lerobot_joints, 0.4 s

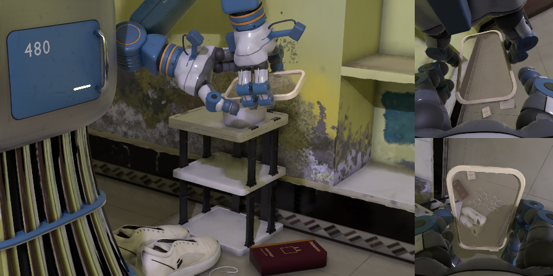R joints -14 101 46 79 75 -44 6, 356 319 585, 11 39 -92, 20 -91 -36, 77, tips 0 -50 116, 15 49 117, -15 49 117. L joints 74 86 5 129 130 102 -170, 304 310 577, 91 32 -25, 16 -85 -50, 94, tips 0 59 116, 15 -57 118, -15 -57 117. Torso joints 26. Camera 954 -709 844, -55 78 -29, 82 58 1
{"right_j1.pos": -14.4, "right_j2.pos": 100.9, "right_j3.pos": 46.2, "right_j4.pos": 79.5, "right_j5.pos": 75.4, "right_j6.pos": -44.2, "right_j7.pos": 5.8, "right_grip.pos": 67, "right_thumb_x.pos": 0.0, "right_thumb_y.pos": -50.3, "right_thumb_z.pos": 115.7, "right_index_x.pos": 15.2, "right_index_y.pos": 49.1, "right_index_z.pos": 117.2, "right_middle_x.pos": -15.3, "right_middle_y.pos": 49.0, "right_middle_z.pos": 117.3, "left_j1.pos": 73.8, "left_j2.pos": 86.2, "left_j3.pos": 4.6, "left_j4.pos": 128.8, "left_j5.pos": 129.5, "left_j6.pos": 102.0, "left_j7.pos": -170.0, "left_grip.pos": 82, "left_thumb_x.pos": 0.0, "left_thumb_y.pos": 59.2, "left_thumb_z.pos": 115.9, "left_index_x.pos": 15.3, "left_index_y.pos": -57.3, "left_index_z.pos": 117.5, "left_middle_x.pos": -15.1, "left_middle_y.pos": -57.3, "left_middle_z.pos": 117.4, "t1.pos": 26.5}

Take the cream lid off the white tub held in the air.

{"right_j1.pos": -14.4, "right_j2.pos": 100.9, "right_j3.pos": 46.2, "right_j4.pos": 79.5, "right_j5.pos": 75.4, "right_j6.pos": -44.2, "right_j7.pos": 5.8, "right_grip.pos": 54, "right_thumb_x.pos": 0.0, "right_thumb_y.pos": -29.1, "right_thumb_z.pos": 112.6, "right_index_x.pos": 15.2, "right_index_y.pos": 31.3, "right_index_z.pos": 115.4, "right_middle_x.pos": -15.3, "right_middle_y.pos": 31.1, "right_middle_z.pos": 115.4, "left_j1.pos": 73.8, "left_j2.pos": 86.2, "left_j3.pos": 4.6, "left_j4.pos": 128.7, "left_j5.pos": 129.6, "left_j6.pos": 101.9, "left_j7.pos": -169.9, "left_grip.pos": 75, "left_thumb_x.pos": 0.0, "left_thumb_y.pos": 52.2, "left_thumb_z.pos": 115.9, "left_index_x.pos": 15.3, "left_index_y.pos": -51.3, "left_index_z.pos": 117.5, "left_middle_x.pos": -15.1, "left_middle_y.pos": -50.3, "left_middle_z.pos": 117.4, "t1.pos": 26.5}
